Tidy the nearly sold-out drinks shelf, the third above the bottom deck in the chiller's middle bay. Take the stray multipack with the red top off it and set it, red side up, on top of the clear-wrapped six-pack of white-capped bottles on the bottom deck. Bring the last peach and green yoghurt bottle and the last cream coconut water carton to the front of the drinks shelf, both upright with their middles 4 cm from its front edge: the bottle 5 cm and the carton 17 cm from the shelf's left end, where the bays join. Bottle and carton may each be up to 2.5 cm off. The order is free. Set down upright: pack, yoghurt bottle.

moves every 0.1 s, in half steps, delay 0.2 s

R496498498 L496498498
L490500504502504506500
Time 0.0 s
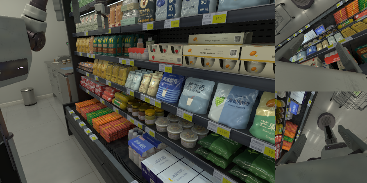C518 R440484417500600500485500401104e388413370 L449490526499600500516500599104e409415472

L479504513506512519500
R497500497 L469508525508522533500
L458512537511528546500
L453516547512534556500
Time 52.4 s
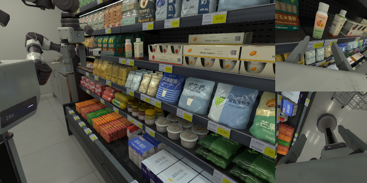C518 R440526417500600500485500401104e388456370 L457526571599511510510500401070e332499535

done
